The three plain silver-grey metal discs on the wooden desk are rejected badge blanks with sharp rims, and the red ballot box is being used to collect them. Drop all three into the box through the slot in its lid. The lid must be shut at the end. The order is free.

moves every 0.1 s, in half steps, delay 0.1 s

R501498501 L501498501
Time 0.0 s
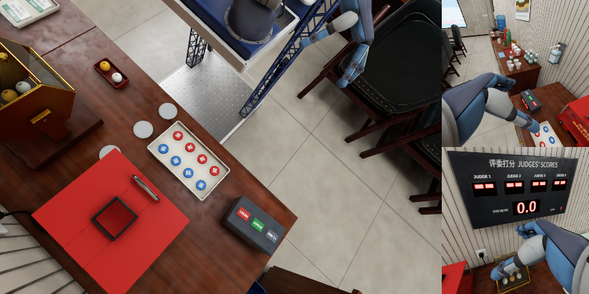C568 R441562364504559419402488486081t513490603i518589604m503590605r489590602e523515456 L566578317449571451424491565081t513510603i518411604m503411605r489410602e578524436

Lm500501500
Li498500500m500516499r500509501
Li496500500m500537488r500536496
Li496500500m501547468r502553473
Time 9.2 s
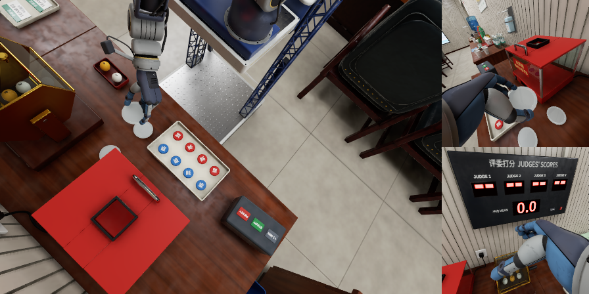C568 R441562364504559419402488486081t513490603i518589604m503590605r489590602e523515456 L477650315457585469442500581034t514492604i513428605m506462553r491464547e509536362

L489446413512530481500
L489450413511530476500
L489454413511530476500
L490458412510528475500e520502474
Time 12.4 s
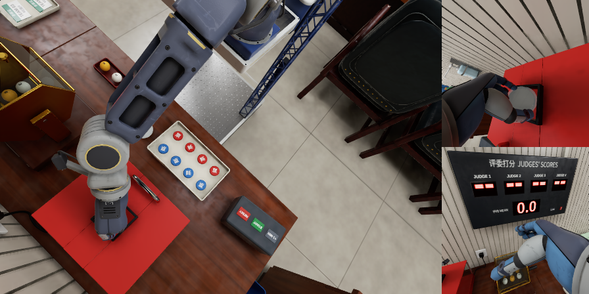C568 R441562364504559419402488486081t513490603i518589604m503590605r489590602e523515456 L474645252500600500496500600034t514492604i513428605m506462553r491464547e522557330

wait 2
L501496501t500488499i501513499
L501494501t500499500i500501500
Lt500502500i500498500
L501494501t500503500i500496500
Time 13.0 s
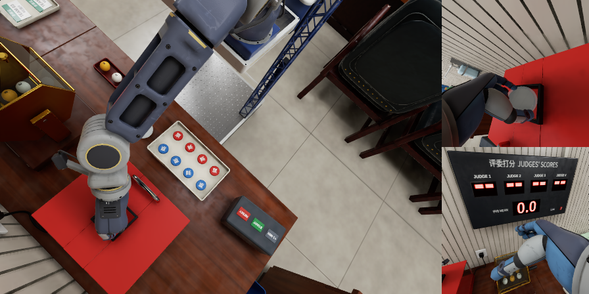C568 R441562364504559419402488486081t513490603i518589604m503590605r489590602e523515456 L474645252500600500496500600035t514493604i513427605m506462553r491464547e523556330

L501492501t500510500i500492500m500501502r500501502
L501488504t499514499i500490500m500501505r500501504
L505474517t499510500r500502505
L510458534501498501500t499504500i500497500m500500505r500501505
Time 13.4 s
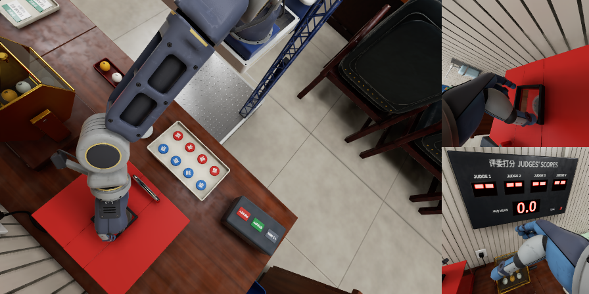C568 R441562364504559419402488486081t513490603i518589604m503590605r489590602e523515456 L474643253500600500496500600052t513504604i512417605m506463556r491465550e523554332

L517452563500494508500m500500505r500501504
L525456588499486514500e512418570
L528468593498478518500
L525482588496472522500r500500501
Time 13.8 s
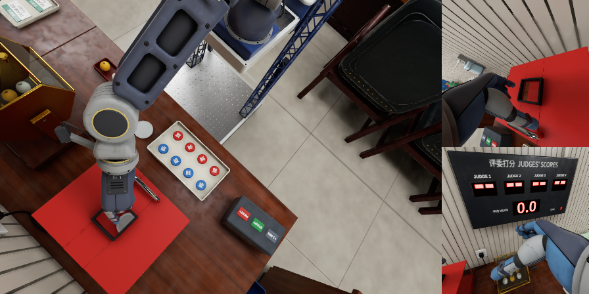C568 R441562364504559419402488486081t513490603i518589604m503590605r489590602e523515456 L478634267492600499489500599054t513506604i512415605m506463562r492466555e526539345

L521496580496470522500
L520502576496468522500
L519510572495466521500
L516518572492466521500
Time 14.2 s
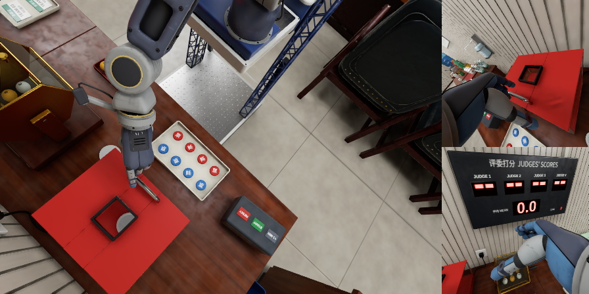C568 R441562364504559419402488486081t513490603i518589604m503590605r489590602e523515456 L481633281479598493470500595054t513506604i512415605m506463562r492466555e524532355

L512528570491466519500
L511534566491466519500
L508542560489466518500
L506548557486468518500
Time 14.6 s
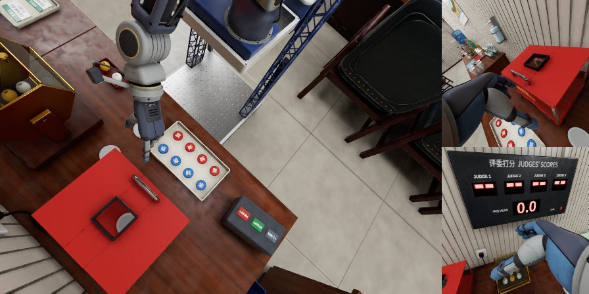C568 R441562364504559419402488486081t513490603i518589604m503590605r489590602e523515456 L483640297468592478445500584054t513506604i512415605m506463562r491466555e517531363

L501554555486468518500
L502556552486466518500
L500558548485466516500
L498558548484466515500
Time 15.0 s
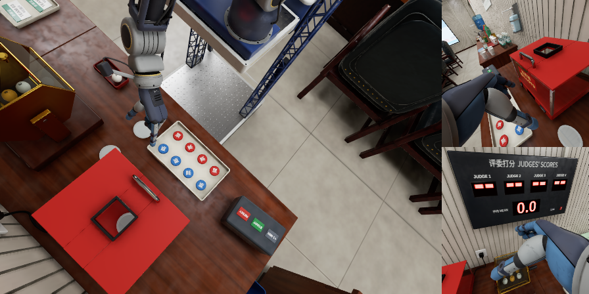C568 R441562364504559419402488486081t513490603i518589604m503590605r489590602e523515456 L483651308464585461427500568054t513506604i512415605m506463562r491466555e505539362

L496562549485464511500
L497564551488464508500
L496566552491462505500
L494568554494462503500e445574499
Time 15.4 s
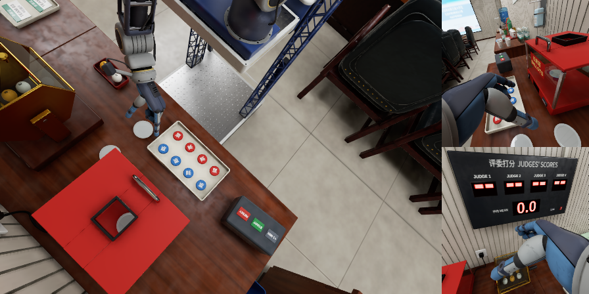C568 R441562364504559419402488486081t513490603i518589604m503590605r489590602e523515456 L483663316469578446413500550054t513506604i512415605m506463562r491466555e494550363

L494576559499464501500
L497582565500468500500
L498580561500478500500
L499570552500488500500
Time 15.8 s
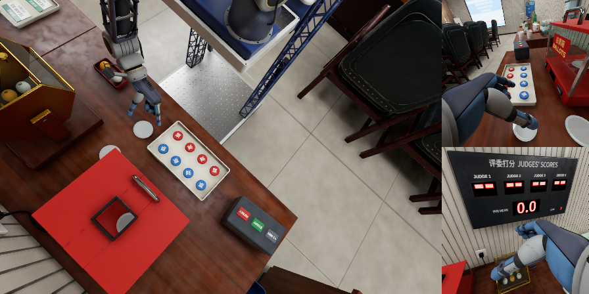C568 R441562364504559419402488486081t513490603i518589604m503590605r489590602e523515456 L482679328484576437403500526054t513506604i512415605m506463562r491466555e482567364

L498556534
L499544517
L501524507
hold
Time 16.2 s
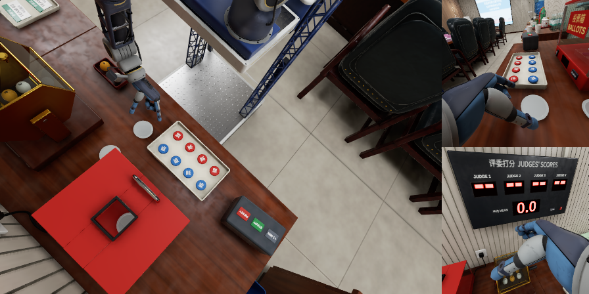C568 R441562364504559419402488486081t513490603i518589604m503590605r489590602e523515456 L481693336487576437402501520054t513506604i512415605m506463562r491466555e476581366

hold
hold
L498514486
L496530474
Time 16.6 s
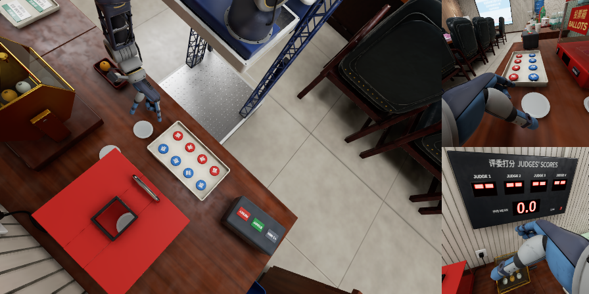C568 R441562364504559419402488486081t513490603i518589604m503590605r489590602e523515456 L481694335487576437402500521054t513506604i512415605m506463562r491466555e476582366

L494536470
L494532473
L494526478
L498520486
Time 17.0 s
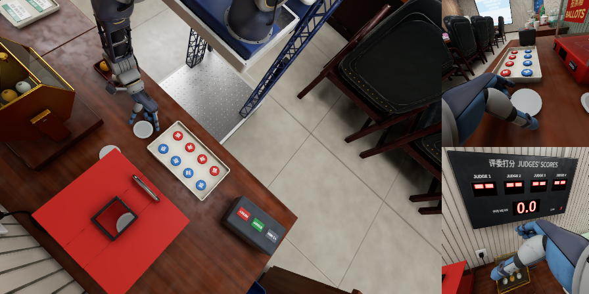C568 R441562364504559419402488486081t513490603i518589604m503590605r489590602e523515456 L480701330487576437402501521054t513506604i512415605m506463562r491466555e476587363

L500510494
hold
Lt499499500
hold
Lt499493500i500506500
Lt499487500i500512500
L503502500t499487500i500512500
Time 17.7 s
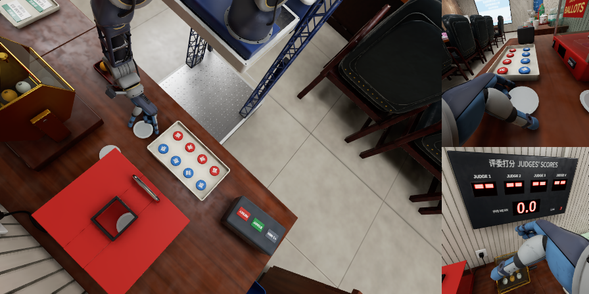C568 R441562364504559419402488486081t513490603i518589604m503590605r489590602e523515456 L479703328487576437402500521050t514503604i513418605m506463562r491466555e476590362

Lt499488500i500512500
Lt498487500i500513500
Lt498494500i500507500
Lt498487499i500514500m500500498r500500498
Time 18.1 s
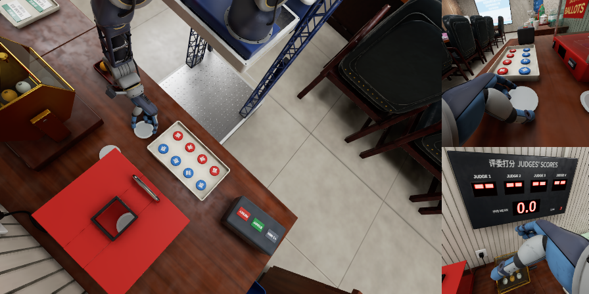C568 R441562364504559419402488486081t513490603i518589604m503590605r489590602e523515456 L480703328487576437402501521036t515493605i513427605m506463562r491466555e476590362

Lt499479497i501522498m500500497
Lt499477497i501523498r500500497
L500500500501500501500i501524497m500500497
L499488501r500500498
L497470500m500500497r500500498
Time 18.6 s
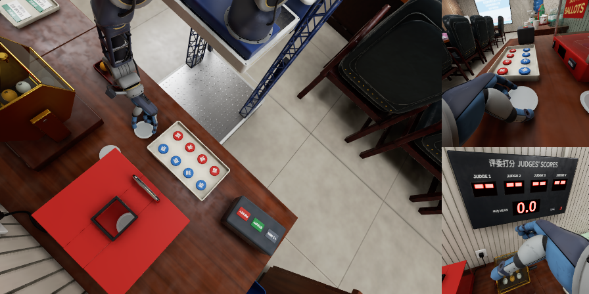C568 R440562364504559419402488486081t513490603i518589604m503590605r489590602e523515456 L479702328487577437402500521034t514491605i513428605m506463558r492466552e476589362

L494444497500502500500
L492424494500506500500m500500497r500500498
L488408489500516500500
L487398482500524500500t501478496m500500498r500499498
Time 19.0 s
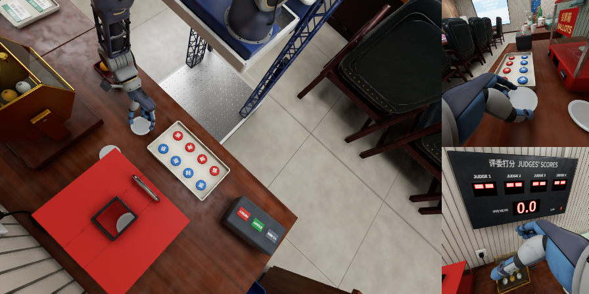C568 R441562364504559419402488486081t513490603i518589604m503590605r489590602e523515456 L477688327483577438403500526034t514491605i512428605m506463555r492466550e479575363

L488398478500530500500
L491406475500534500500
L494410470500536500500m500499499r500499498
L498412464500538500500
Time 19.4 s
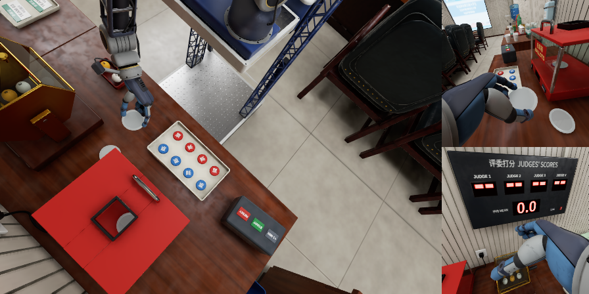C568 R441562364504559419402488486081t513490603i518589604m503590605r489590602e523515456 L475670322471577443411500546033t514491604i512428605m506463554r492465548e486560365

L502416458499536499500
L504420453500536497500
L504426448506534495500
L504434445510532491500
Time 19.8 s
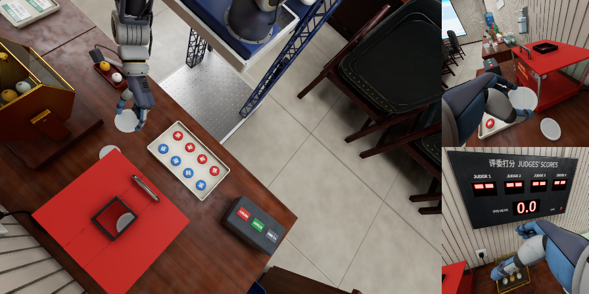C568 R441562364504559419402488486081t513490603i518589604m503590605r489590602e523515456 L474650312457579456429500570034t514491604i512428605m506462553r491464547e502540366

L506444444513530485500
L507450442514530482500
L506456441512530481500
L503460438512528481500
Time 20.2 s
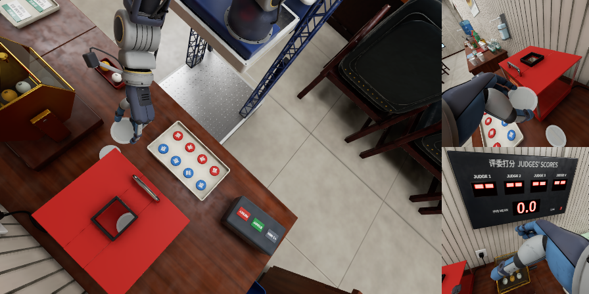C568 R441562364504559419402488486081t513490603i518589604m503590605r489590602e523515456 L475640300459587473446500584034t514491604i512428605m506462553r491464547e514532364

L503466435511528479500
L502470434510528478500
L502474434510528478500
L501476432508530476500
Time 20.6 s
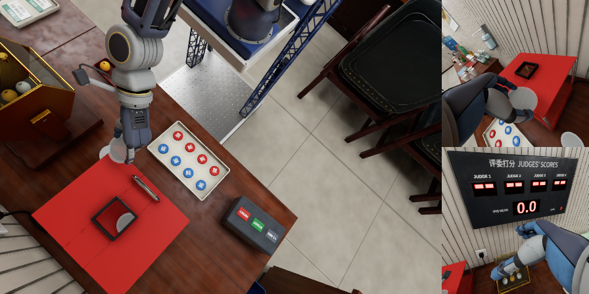C568 R441562364504559419402488486081t513490603i518589604m503590605r489590602e523515456 L476635287468594486461500592034t514491604i512428605m506462553r491464547e517531362

L499480431507530475500
L498484429507528475500
L495490426504528475500
L494492422503526473500
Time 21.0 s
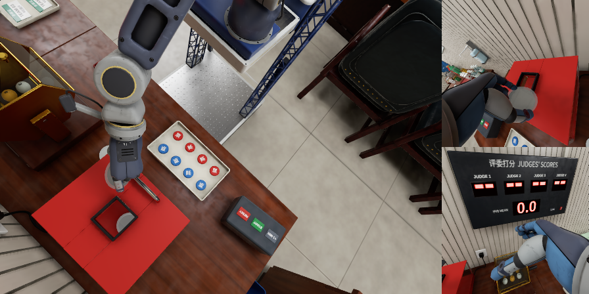C568 R441562364504559419402488486081t513490603i518589604m503590605r489590602e523515456 L476631272483599497481500598034t514491604i512428605m506462553r491464547e523535351

L494498422503520476500
L492504426502514482500
L493512442501510489500
L495518462
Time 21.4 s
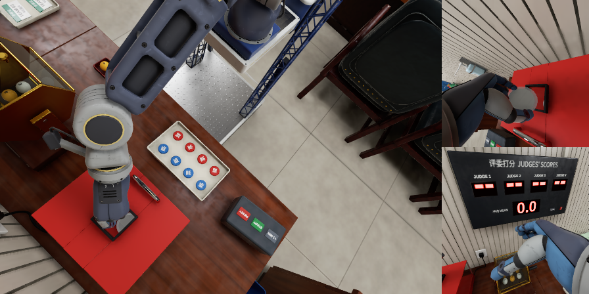C568 R441562364504559419402488486081t513490603i518589604m503590605r489590602e523515456 L475632255499600500495500600034t514491604i512428605m506462553r491464547e524549335

L498512483
hold
hold
hold
L500516503
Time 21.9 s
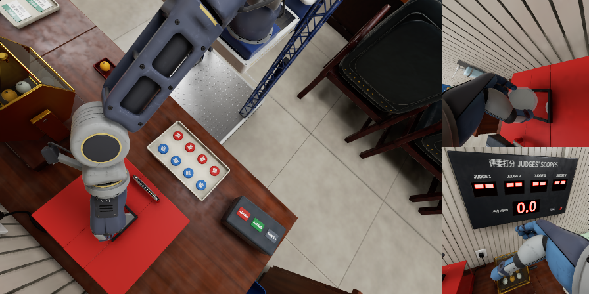C568 R441562364504559419402488486081t513490603i518589604m503590605r489590602e523515456 L474634252500600500495500600034t514491604i512428605m506462553r491464547e524551334

L499532501
L499540501
L501536501
L501528501
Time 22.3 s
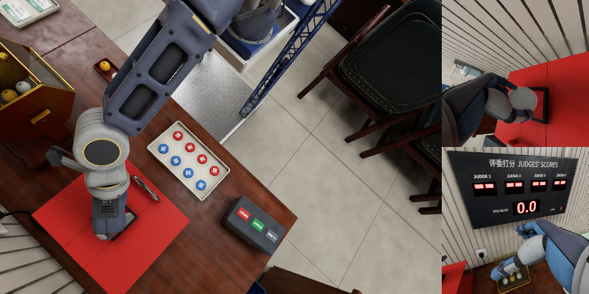C568 R441562364504559419402488486081t513490603i518589604m503590605r489590602e523515456 L474641252500600500495500600034t514491604i512428605m506462553r491464547e522555332

L501518501
L500508503
hold
L501498501t502478497r500499500
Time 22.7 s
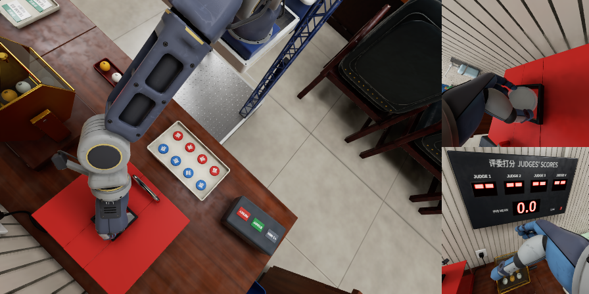C568 R441562364504559419402488486081t513490603i518589604m503590605r489590602e523515456 L474645252500600500495500600034t514491604i512428605m506462553r491464547e521556331

hold
Lt501483498i501518498
L501496501t500494500i501506500r500501500
L501494501t499501500i500499500
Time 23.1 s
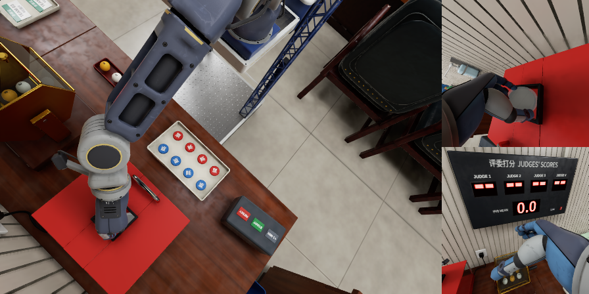C568 R441562364504559419402488486081t513490603i518589604m503590605r489590602e523515456 L474645252500600500495500600034t514492605i512428605m506462553r491463547e521556331

L501492501t499503500i500496500
Lt500504500i500495500
L501492501t499515499i500490500m500501504r500501504
L498490504t499512500m500500505r500502505
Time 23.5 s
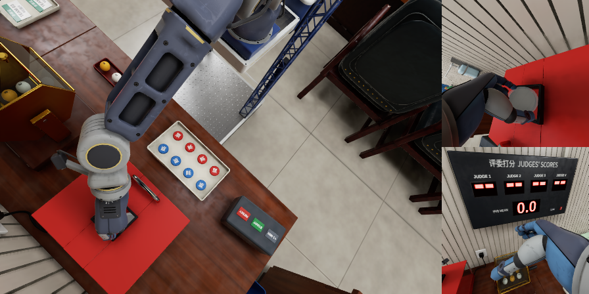C568 R441562364504559419402488486081t513490603i518589604m503590605r489590602e523515456 L474644252500600500495500600041t514496605i512423605m506462553r491465547e521555332

L491474514t499507500m500500505r500502505
L477462529m500500505r500500505
L459464556500504500500m500501504r500500504
L446476581500506500500m500501503
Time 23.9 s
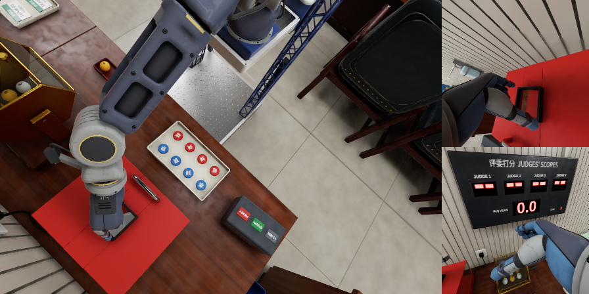C568 R441562364504559419402488486081t513490603i518589604m503590605r489590602e523515456 L470639256499600500495500600055t513506605i512415605m506463560r492466554e520551336

L446492598499510499500
L452504602499514499500e469470552
L461516606501518499500e472472552
L468524607501518501500e474476548
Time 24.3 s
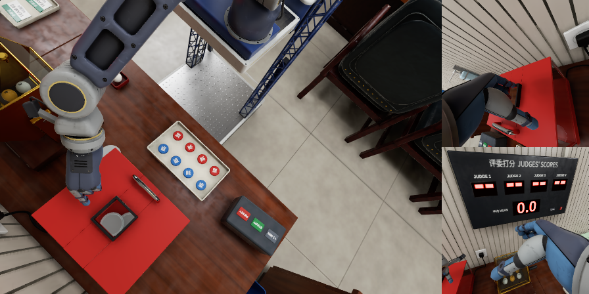C568 R441562364504559419402488486081t513490603i518589604m503590605r489590602e523515456 L460638273500600499503501600054t513506605i512415605m506464562r492466555e516546344

L476536605500518500500
L485546603500518500500
L492558596500518500500
L500570586500518500500
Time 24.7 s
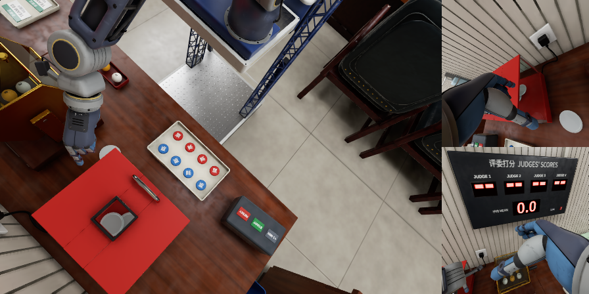C568 R441562364504559419402488486081t513490603i518589604m503590605r489590602e523515456 L454647298500600499518501598054t513506605i512415605m506464562r492466555e507542356

L507588567501518499500
L512598543500516500500
L514606512500516500500e475566452
L509604486501514501500
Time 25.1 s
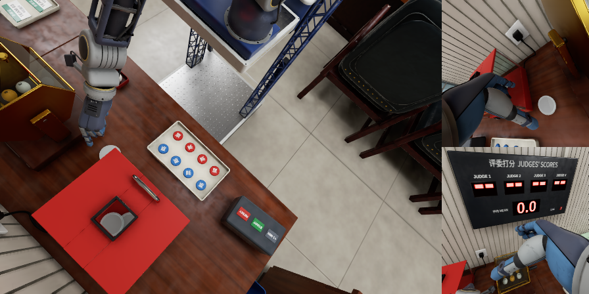C568 R441562364504559419402488486081t513490603i518589604m503590605r489590602e523515456 L455666310501600499530500595054t513506605i512415605m506464562r492466555e500551354

L506594468501508501500
L500576465499506501500
L499560472
L500544482
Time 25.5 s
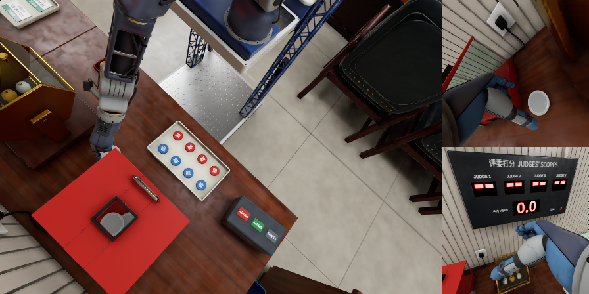C568 R441562364504559419402488486081t513490603i518589604m503590605r489590602e523515457 L456685304500600500536500593054t513506605i512415605m506464562r492466555e498566343

L500522492
L501506499
hold
hold
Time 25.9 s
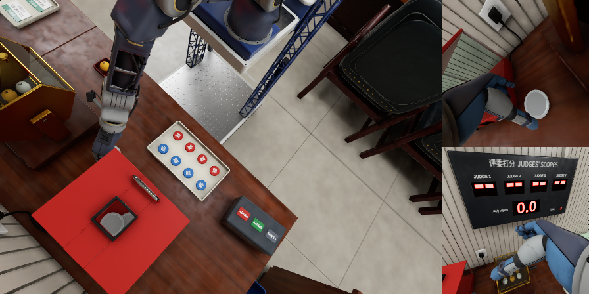C568 R441562364504559419402488486081t513490603i518589604m503590605r489590602e523515457 L456690302500600500536500593054t513506605i512415605m506464562r492466555e497569341

L501518504
L503538506
L503548506
L501544504
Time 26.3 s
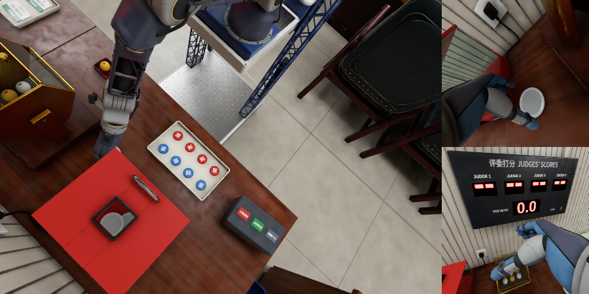C568 R441562364504559419402488486081t513490603i518589604m503590605r489590602e523515457 L456697303500600500536500593054t513506605i512415605m506464562r492466555e496575339

L500536503
L500524503
L501512501
L501502501
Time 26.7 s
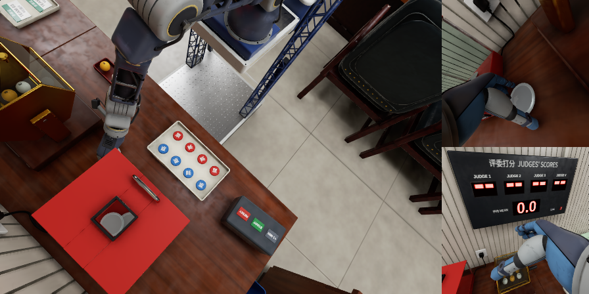C568 R441562364504559419402488486081t513490603i518589604m503590605r489590602e523515457 L456703303500600500536500593054t513506605i512415605m506464562r492466555e495580338

hold
Lt500495501i501504501
Lt500489502i501511502m500500498r500499498
L501500501t500481502i501518502m500500497r500500497
Lt501479501i501520501
